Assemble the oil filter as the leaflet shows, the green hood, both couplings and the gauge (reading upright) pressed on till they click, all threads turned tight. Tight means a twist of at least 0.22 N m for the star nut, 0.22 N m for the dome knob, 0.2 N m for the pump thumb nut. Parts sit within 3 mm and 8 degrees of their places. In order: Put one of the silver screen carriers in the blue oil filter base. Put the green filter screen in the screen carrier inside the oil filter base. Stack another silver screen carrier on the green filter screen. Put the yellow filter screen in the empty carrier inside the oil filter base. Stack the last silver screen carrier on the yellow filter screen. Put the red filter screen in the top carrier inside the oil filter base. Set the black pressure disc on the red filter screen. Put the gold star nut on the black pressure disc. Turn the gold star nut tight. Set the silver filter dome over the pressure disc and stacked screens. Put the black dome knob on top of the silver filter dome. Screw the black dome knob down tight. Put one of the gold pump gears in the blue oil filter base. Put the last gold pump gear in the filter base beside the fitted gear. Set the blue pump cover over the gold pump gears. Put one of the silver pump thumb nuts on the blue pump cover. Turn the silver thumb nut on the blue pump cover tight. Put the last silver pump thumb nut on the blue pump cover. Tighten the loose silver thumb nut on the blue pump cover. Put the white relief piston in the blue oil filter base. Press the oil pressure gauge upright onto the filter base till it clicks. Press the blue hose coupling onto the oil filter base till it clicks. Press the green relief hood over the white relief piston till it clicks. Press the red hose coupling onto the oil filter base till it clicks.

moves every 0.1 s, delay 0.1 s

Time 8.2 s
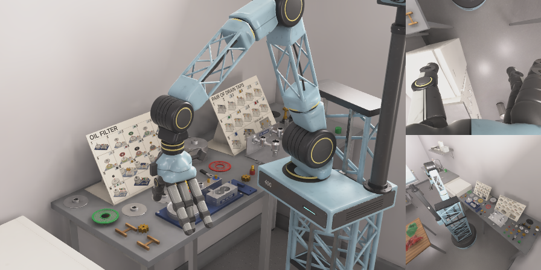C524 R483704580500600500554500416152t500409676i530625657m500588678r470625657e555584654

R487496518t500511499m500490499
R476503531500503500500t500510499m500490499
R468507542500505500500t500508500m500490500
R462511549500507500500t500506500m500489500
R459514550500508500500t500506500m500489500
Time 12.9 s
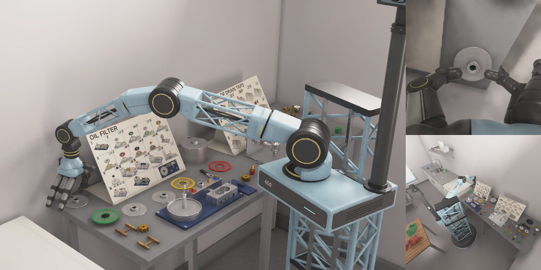C524 R375796752501600500454500411044t500465658i530624657m500532660r470624657e473678715

R500514500
R500508500
hold
hold
Rt500505500m500497501
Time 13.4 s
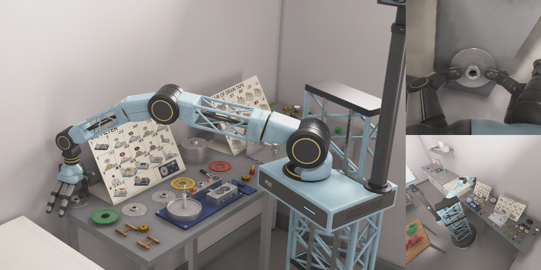C524 R375802752500600500454500411044t500465658i530624657m500532659r470624657e472682715

Rt500506500m500496501
hold
Rt500504500m500495500
Rt500503500m500495500
hold
Rt500503501m500496501
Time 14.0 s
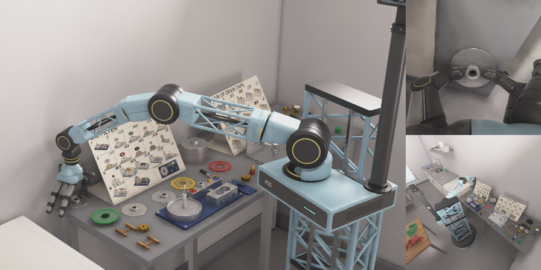C524 R375802752500600500454500411032t500471657i530624657m500526659r470624657e472682715

Rm500496501
Rt500503500m500501500
Rt500499499i500499501m500498499r500499501
Rt500501498i500497503m500495497r500497503
Rt500502498i500493505m500492497r500493505
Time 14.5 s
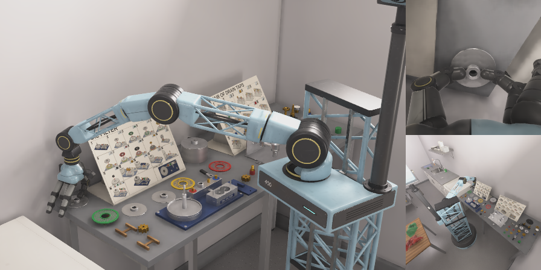C524 R375802752500600500454500411028t500473657i530624657m500524660r470624657e472682715

Ri500492506r500492506
Rt500504499i500492506m500493498r500492506
R500497500i500492506r500492505
R500490500i500492505r500492505
R502484496500501501500t500505499i500492505m500493498r500492505
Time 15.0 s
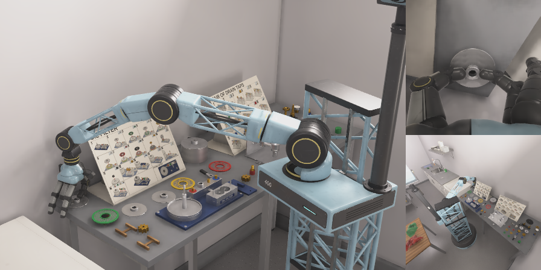C524 R375802752500600500454500411026t500473657i530613665m500522659r470613665e472682715

R505482488i500492505r500494504
R511480476t500505499i500494504m500494498r500495503
R518477464t500505498i500494504r500495503
R527474457i500494504m500493497r500495503e510443470
R535473456t500506498i500493504m500492497r500496503e513441465
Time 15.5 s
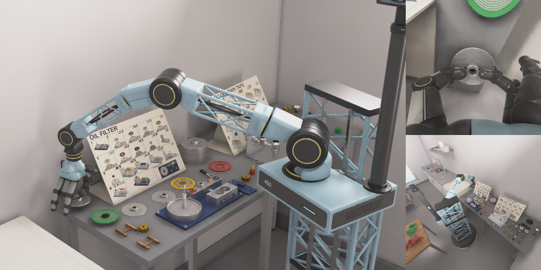C524 R381792741499600500454500411023t500474658i530603672m500521660r470604670e475666710

R541474460i500493504r500496503
R548474468500501499500i500494503r500495503
R556476476500503499500r500493503
R562477485500505499500
R565479493500506498500
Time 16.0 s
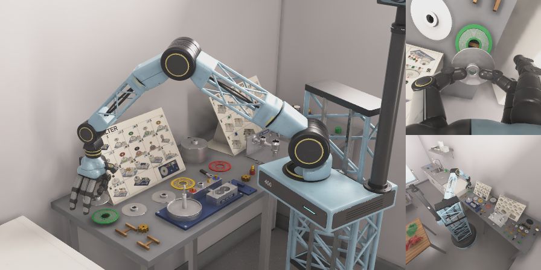C524 R405780724498600501451500413023t500475658i530595676m500521660r470597675e485635696

R566481501499506498500
R567483505499506498500
R568484508500506499500
R568484509500506499500
R567485510500506499500e536469501
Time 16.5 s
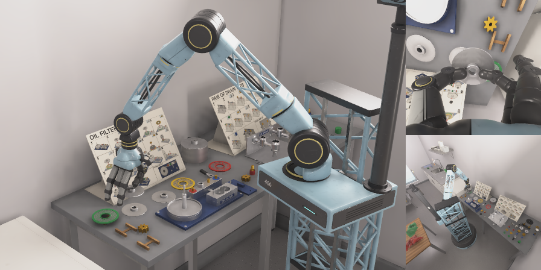C524 R439771725498600501442500418023t500475658i530595676m500521660r470595675e504612695

R567485510500506498500e536471500
R567485508500506498500e538472500
R565484506500505499500e538474501
R558487504499504499500e535478500
R548490503499503499500e528483500
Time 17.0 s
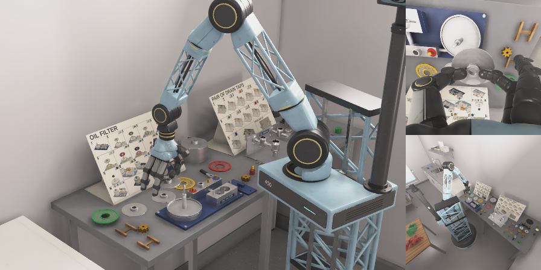C524 R473763729499600501435500424023t500475658i530595676m500521660r470595675e524597696

R534496502500502498500e518490500
R523501501e508496501
R511509501e497503503
R503512501e491506505
R500509500e492505504
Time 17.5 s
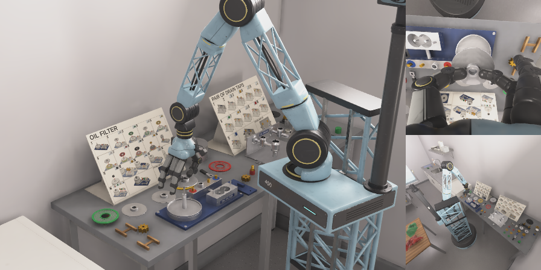C524 R486763729500600500433500426023t500475658i530595676m500521660r470595675e532592697

R499503500e496502501
Re499500499
hold
R500500500
hold
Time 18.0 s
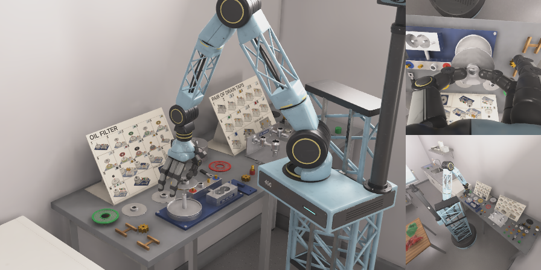C524 R486765729500600500433500426023t500475658i530595676m500521660r470595675e530593698

hold
hold
R499508500501500501500
R499518499503500501500
R499528499
R499533499
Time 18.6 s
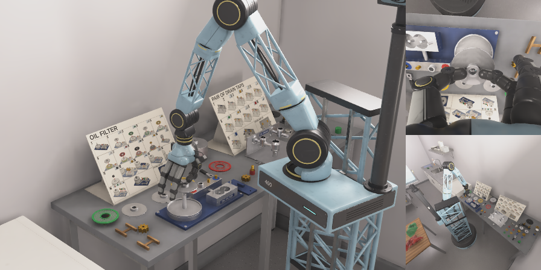C524 R486770729499600503433502426023t500475658i530595676m500521660r470595675e527595698

R501536500
R501536501
R500532500
R500526500
R500518500
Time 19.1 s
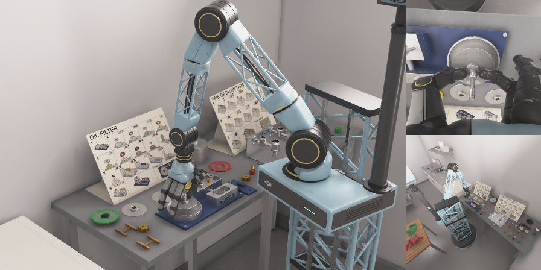C524 R486788729500600503433502426023t500475658i530594676m500521660r470595675e513607706

R501512499
R500506500
hold
hold
hold
R500500500t500502499m500496498
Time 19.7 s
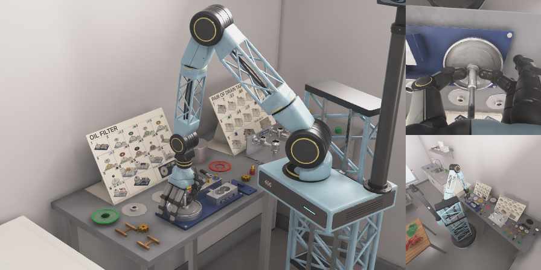C524 R486792729499600503433502426023t500475658i530595676m500521660r470595675e509611709

R500501500t500500501m500499500
Rt500499500m500501500
Rt500499500
Rt500498499m500502500
R500498500t500496500i500511494m500505500r500511495
R500492500t500494500i500519490m500508500r500519490
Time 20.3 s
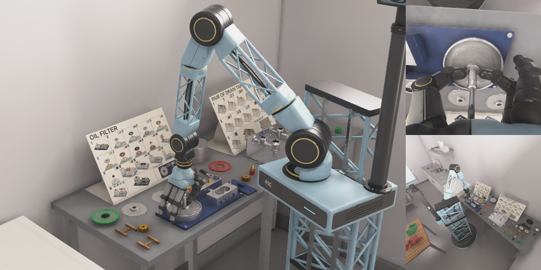C524 R486792729499600503433502426025t500474658i530595676m500522660r470595675e509611709

R501482500t500491500i500520488m500510500
R501468499t500489503i500517489m500511502r500519487
R500458500t500488509i500507494m500511508r500513490
R500455500t500489513i500506495m500510512r500510492e532471475
R500459500t500488515i500505496m500512515r500505496e529475476
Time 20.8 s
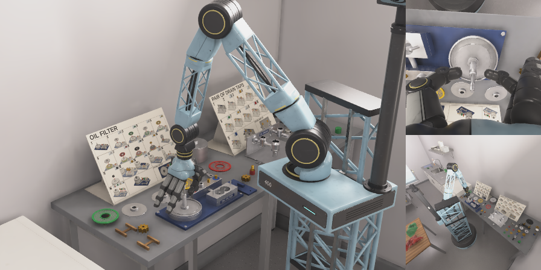C524 R486781729499600503433501426049t500463661i530616665m500535663r470619661e518602704

R498469499t500488511i500505496m500511511
R494478499t500488506i500505496m500511506r500501499
R481486498t500488502i500505495m500511502
R466489496500499500500t500489500i500505495m500511500
R450494494499497500500t500489499m500512500
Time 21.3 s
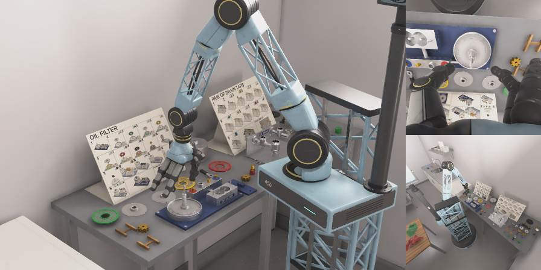C524 R483765729499600503433501426085t500444677i530620661m500552678r470624657e528594695

R439497493499496500500t500489499m500512500
R434501492499496500500t500490499i500505496m500511500
R433505491500495500500
R434510492499495500500
R435515493499495500500i500504496
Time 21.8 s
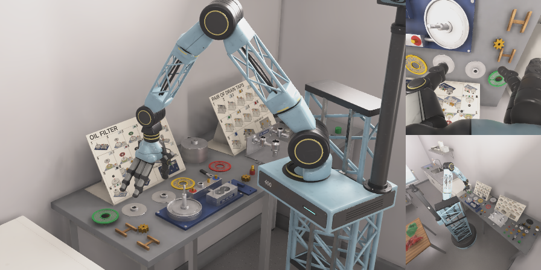C524 R453764725500600502438501422116t500430676i530621660m500569678r470624657e515603692

R437520493499495501500e461536499
R439524492499495501500
R445525493500496501500i500504496
R453525495500497501500
R465522496500498502500
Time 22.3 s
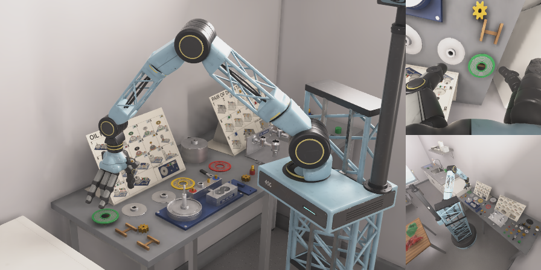C524 R421775721501600500445501417119t500428676i530621660m500570678r470624657e495622692

R476519497
R488517499
R496515500
R500510500
hold
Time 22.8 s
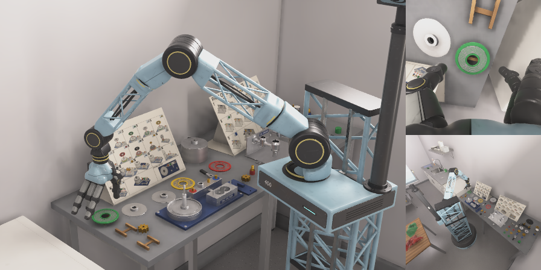C524 R410785720500600500446500416119t500428676i530622660m500570678r470624657e487633693

hold
hold
hold
R500509501
R500519501499500499500
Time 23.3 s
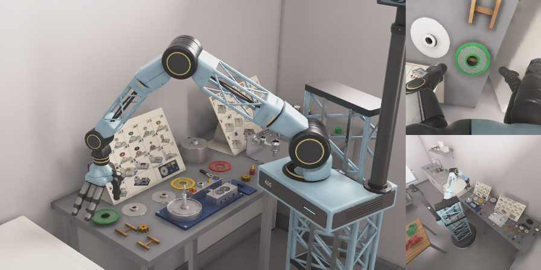C524 R410786720499600500446500416119t500428676i530622660m500570678r470624657e486633693

R500526501
R500525501
R501519500
R501513499
hold
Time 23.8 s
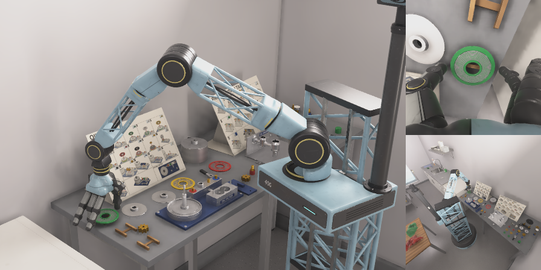C524 R410797720501600499446500416119t500428676i530622660m500570678r470624657e482641695

R500502500
hold
hold
Rt500504500i500503497m500497500
Rt500505500m500496500
Rt500505500m500496500
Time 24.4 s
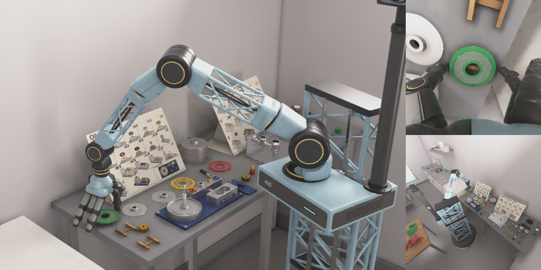C524 R410798720500600499446500416117t500429676i530622660m500569678r470624657e482642695

Rm500495500
Rt500502500m500495500
Rt500502500m500495500
Rt500503500m500495500
Rt500504500m500495500
Rt500504500m500495500
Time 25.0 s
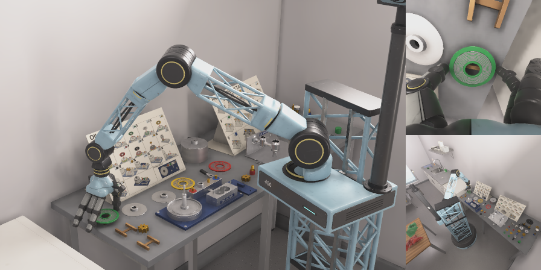C524 R410798720500600499446500416105t500433676i530621660m500562678r470624657e482642695

Rt500504500m500495500
Rt500501501m500497500
Rt500504501i500501499m500491500r500496503
Rt500508501i500497502m500485500r500493506
Rt500510501i500493505m500484500r500492506
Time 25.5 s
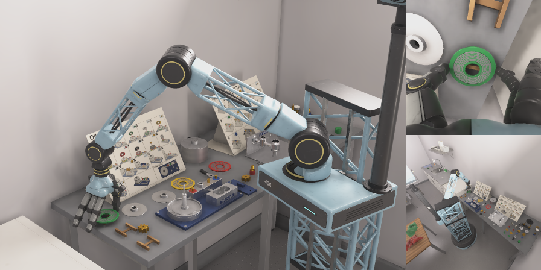C524 R410798720500600499446500416100t500435676i530621661m500558678r470624658e482642695

Rt500513500i500493506m500483499r500492506
Ri500495503r500492506
R500496500i500498501r500492505
R500490500i500498502r500492505
R504483500i500493504r500492505
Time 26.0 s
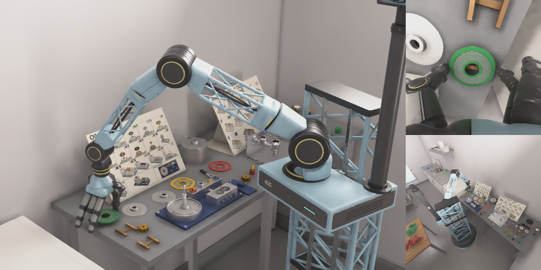C524 R410798720500600499446500416097t500436676i530609669m500557678r470612667e482641695

R510480501i500494503r500492505
R522475503500501500500i500499501r500492504
R535469504500503500500r500492504
R546463505500505500500r500493504e532455495
R553462506500506500500
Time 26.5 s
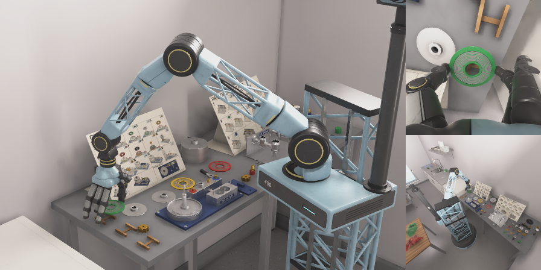C524 R418786721500600500445499417097t500437676i530603674m500557678r470600673e489629695

R556465507500507499500
R559468507500507499500
R560471507500507499500
R562474508500507498500
R563478509500507498500
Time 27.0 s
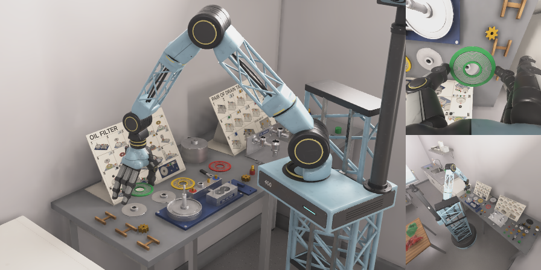C524 R446769724498600500435499424097t500437676i530606672m500557678r470596676e510607694

R563482508500507499500
R560485507500506499500
R553489506500504499500
R541495505499503498500
R529501504
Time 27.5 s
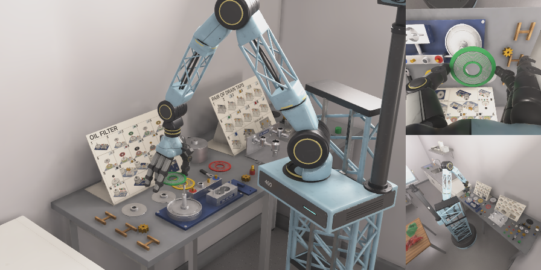C524 R477760728498600500428499431097t500437676i530606672m500557678r470595676e530593695

R517507503500501499500
R507512501
R502512500
R499507500500500499500
hold
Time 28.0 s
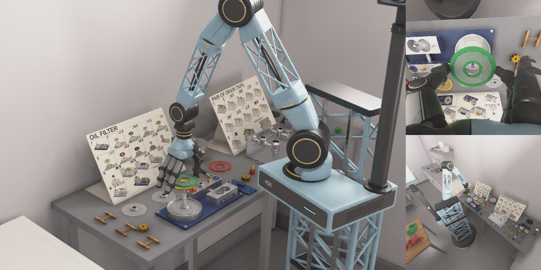C524 R486764729500600500426499432097t500437676i530606672m500557678r470595676e531593697

hold
hold
hold
R500513500
R500527500501500500500
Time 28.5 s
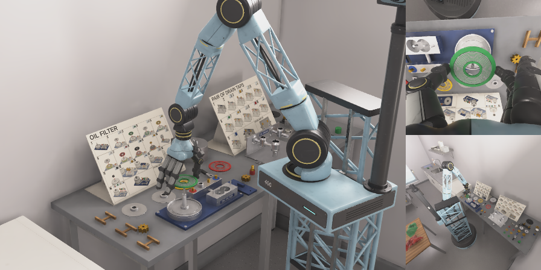C524 R485764729500600500426500432097t500437676i530606672m500557678r470595676e530593697

R500538500
R500539500
R501537500
R500533500
R500525500
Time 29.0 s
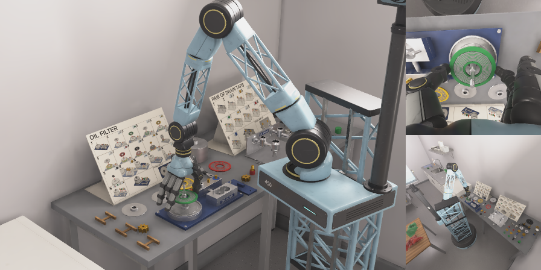C524 R485783729501600500426501433097t500437676i530606672m500557678r470595676e517604705

R501516499
hold
R500502500
hold
hold
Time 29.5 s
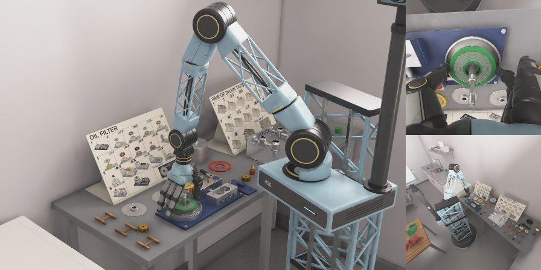C524 R485789729500600500426501432097t500437676i530606672m500557678r470595676e512609709

hold
Rt500505500i500501499m500491500
R500501500t500501500i500501500m500500501
Rt500499500m500501500
Ri500502499
Rt500499500m500501500
R500500499t500499500i500499501m500501500
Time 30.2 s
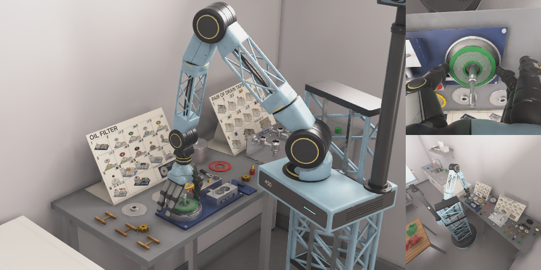C524 R485789729500600500426500432100t500435676i530606671m500559678r470595676e512609709

Rt500495500i500501500m500506500r500502499
R500499499t500494501i500509494m500512500r500515492
R500492500t500493500i500512491m500513499r500519489
R500482500t500497500i500510493m500515499r500519489e509488485
R500469500t500501500i500506496m500509499r500515489e518479478
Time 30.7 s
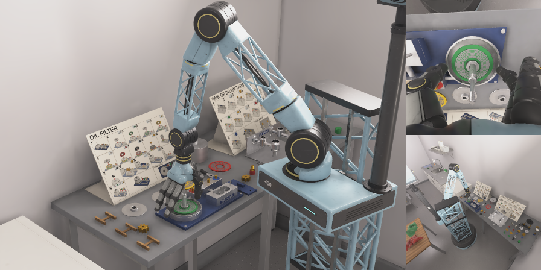C524 R485787729500600500426500432115t500429676i530612667m500567678r470610669e513608709

R500459499i500510491m500499500r500511491e527473476
R500455500i500509492r500508493
R500457500i500509492
R500467500i500507494
R500477501i500503497m500499500
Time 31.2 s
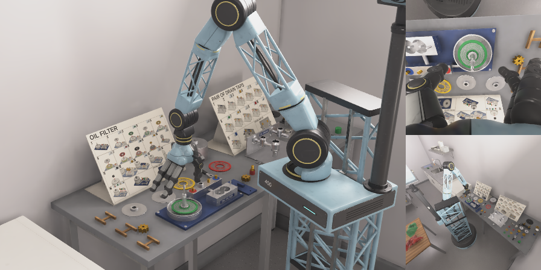C524 R485767729500600501426500432115t500430676i530621661m500569678r470624658e526595698

R500488501i500504496m500499500r500501499
Ri500502498
hold
hold
R500492500t500503500m500496501
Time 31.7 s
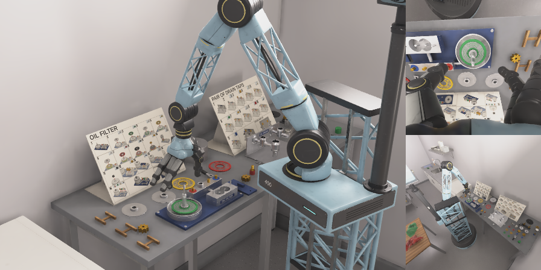C524 R485762729500600500426500432115t500430676i530625657m500568678r470625657e531592695

R499486501t500506500m500492501
R495489508t500509500m500489500
R489500517t500510500m500489500
R480512530t500508500m500489500
R474521539t500506500m500489500
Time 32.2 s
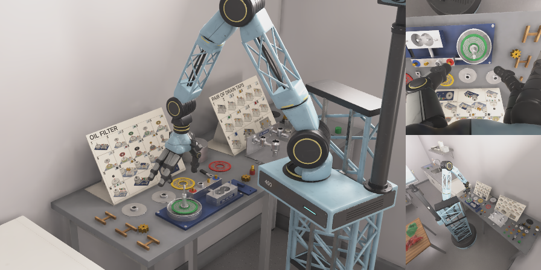C524 R482759734500600501426500432095t500439676i530625657m500557678r470625657e532592695

R471529544t500506500m500489496
R471535545t500507500m500488491
R473540542t500508500m500489486
R476542537t500508498m500489485
R481539529t500510493m500496493
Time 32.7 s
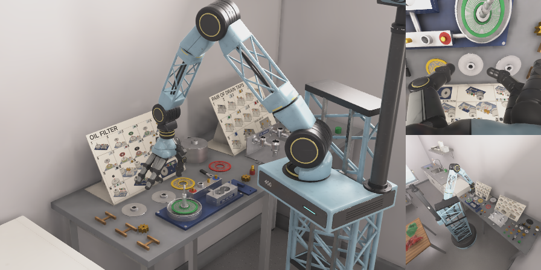C524 R468776755501600500426501432068t500447676i530625657m500538667r470625657e515607712

R486534520t500511488m500496495
R493527510t500511484e486521514
R498520503t500510489m500500499e491514508
R500511500t500504499i500498502m500496498r500498502e496507504
Rt500496504i500499500m500499500r500500501e500502502
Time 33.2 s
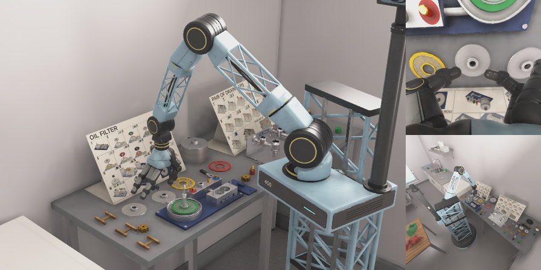C524 R463791763501600500426501432046t500464660i530625657m500533660r470625657e504621722

R501500500500500501500t500498499
Rt500501495i500501499
Rt500502498i500501499m500499500
R499500499t500502500i500498502m500495498r500499501
Rt500502499i500500501m500501500r500501498
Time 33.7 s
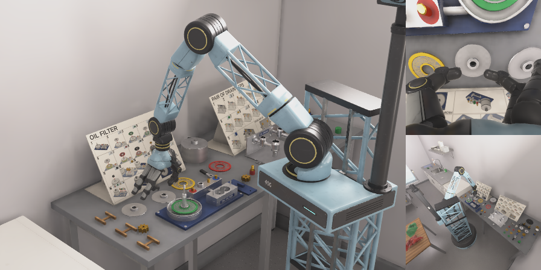C524 R463791763500600500426500432045t500463659i530624657m500532660r470623658e505622723

Rr500502498
R500502500m500503501
R500513500
R499524499r500504496
R499525499
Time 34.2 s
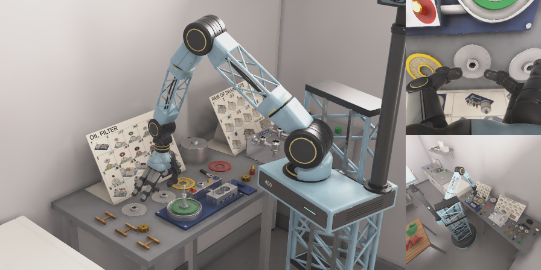C524 R463795763500600500426500432043t500466658i530625657m500532660r470622659e504623723

R500518500
R501509500r500504496
hold
hold
hold
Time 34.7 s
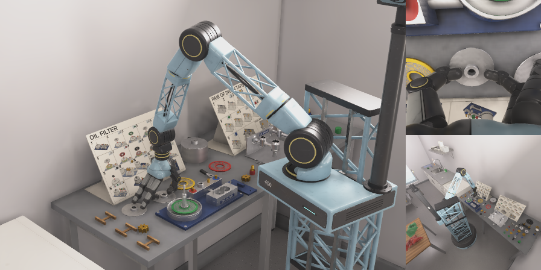C524 R463802763500600500426500432043t500466658i530624657m500532660r470622660e501629726

Rt500503500m500498500r500503497
Rt500506500m500495500
hold
Rt500505500m500495500
Rt500504500m500495500
Rm500495500
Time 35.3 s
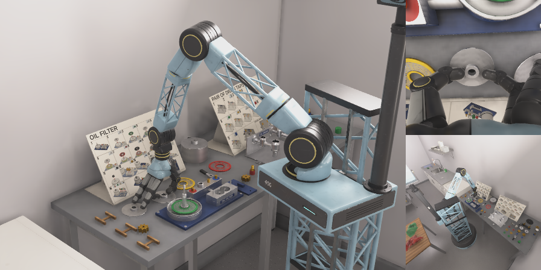C524 R463801763500600500426500432034t500471658i530624657m500528660r470621660e501629726

Rt500499500m500495500
Rt500497500m500495500
Rt500499500m500499500
Rt500503498i500497502m500496498r500502498
Ri500495505r500500499
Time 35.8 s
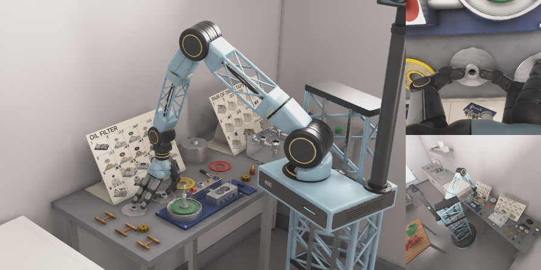C524 R463801763500600500426500432028t500471658i530624657m500522660r470621660e501629726

Rt500505499i500493506m500495498r500499500
R500499500i500494505
R500493500r500502498e501495496
R501485499i500497502e505489493
R502471497t500504499i500497502m500495498r500504497e512479488
